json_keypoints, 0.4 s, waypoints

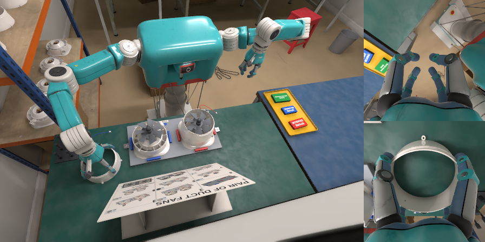R 522 -472 38, 0 0 -100, -74 -67 0, 126, tips 0 -76 121, 74 0 121, 0 74 122, -73 0 122. L 302 265 180, 1 -1 -100, -6 -100 1, 31, tips 0 22 123, 22 0 123, 0 -22 123, -22 0 123. Base. Camera 846 -262 764, -50 20 -84, 28 96 6
{"right": {"points": [521.5, -472.4, 157.7, 575.8, -422.8, 38.1, 467.9, -521.3, 37.4], "thumb": [0.0, -75.6, 121.0], "index": [74.5, 0.0, 121.2], "middle": [0.0, 73.9, 121.8], "ring": [-73.3, 0.0, 121.8]}, "left": {"points": [301.4, 266.7, 300.2, 300.6, 240.2, 180.5, 303.8, 290.7, 180.0], "thumb": [0.0, 22.4, 123.0], "index": [22.0, 0.0, 123.1], "middle": [0.0, -21.6, 122.8], "ring": [-22.0, 0.0, 123.3]}, "base": [0.0, 0.0, 0.000]}

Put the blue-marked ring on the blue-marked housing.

{"right": {"points": [522.1, -472.8, 182.7, 574.3, -424.8, 62.9, 469.5, -519.3, 62.5], "thumb": [0.0, -52.4, 126.8], "index": [36.5, 0.0, 127.7], "middle": [0.0, 36.6, 127.4], "ring": [-36.7, 0.0, 127.2]}, "left": {"points": [303.2, 266.8, 300.0, 302.2, 239.9, 180.3, 305.0, 290.6, 179.7], "thumb": [0.0, 22.3, 122.7], "index": [22.4, 0.0, 123.2], "middle": [0.0, -22.0, 123.0], "ring": [-21.8, 0.0, 123.1]}}
